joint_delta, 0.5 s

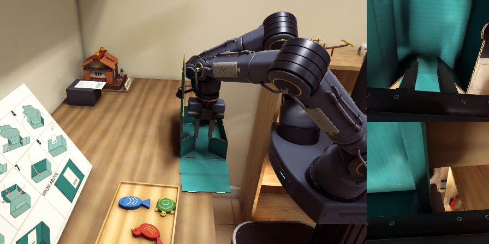R joints -51 62 -75 101 34 79 -28, 381 -189 860, -40 0 -92, -3 -100 2, 9. L joints -6 48 40 92 -48 72 -29, 443 -11 900, 1 0 -100, -100 6 -1, 33. Torso joints 448. Base. Camera 567 791 1393, -6 -87 -49, -100 4 5

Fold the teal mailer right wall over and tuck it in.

R560536546458499529503516 L503509495502495494500501 T499 B500500500
